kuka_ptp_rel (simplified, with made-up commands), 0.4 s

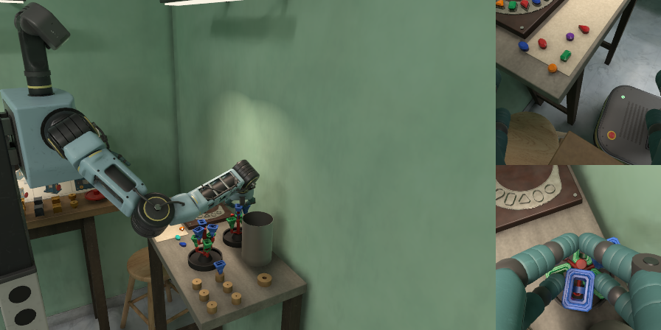R joints 26 43 -18 84 82 -72 35, 563 -257 165, 34 60 -72, 87 -49 0, 0, tips 19 -6 131, 19 7 131, -19 20 131, -19 -19 131. L joints -34 26 34 122 -88 89 -164, 312 282 156, 27 -76 -59, -93 -37 5, 112, tips 19 66 131, 19 -66 131, -19 -66 131, -19 66 131. Torso joints 829. Base. Camera -127 -1200 741, 57 74 -36, 80 -61 2

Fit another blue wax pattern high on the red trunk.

R: PTP_REL {A1 -0.55, A2 -0.72, A3 -0.30, A4 -1.22, A5 -0.43, A6 1.10, A7 -1.29}
